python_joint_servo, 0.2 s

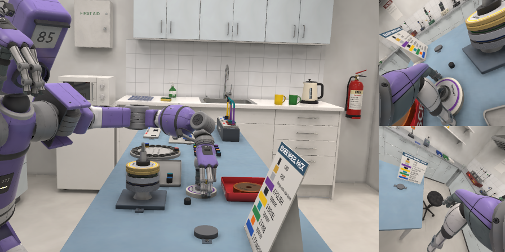R joints 38 132 45 114 -56 80 -132, 370 -198 364, 0 0 -100, 100 0 0, 96, tips 15 -12 123, 21 106 124, 4 106 125, -13 107 122. L joints 90 81 -57 91 114 -65 -47, 492 385 20, -2 -4 -100, -64 77 -2, 96, tips 16 12 123, 23 -105 125, 6 -106 125, -10 -40 66. Torso joints 347. Base. Camera 1038 -720 427, -47 87 -17, 88 48 3
right.servo_j([0.657, 2.311, 0.780, 1.984, -0.972, 1.405, -2.307])
right.gripper.move(0.096)
right.move_thumb(0.015, -0.012, 0.123)
right.move_index(0.021, 0.106, 0.124)
right.move_middle(0.004, 0.106, 0.125)
right.move_ring(-0.013, 0.107, 0.122)
left.servo_j([1.574, 1.413, -0.989, 1.589, 1.983, -1.139, -0.813])
left.gripper.move(0.096)
left.move_thumb(0.016, 0.012, 0.123)
left.move_index(0.023, -0.105, 0.125)
left.move_middle(0.006, -0.106, 0.125)
left.move_ring(-0.010, -0.040, 0.066)
torso.move(0.347)
base.move(0.000, 0.000, 0.000)

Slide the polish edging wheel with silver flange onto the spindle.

left.servo_j([1.563, 1.413, -0.992, 1.590, 1.984, -1.126, -0.821])
left.move_index(0.024, -0.106, 0.125)
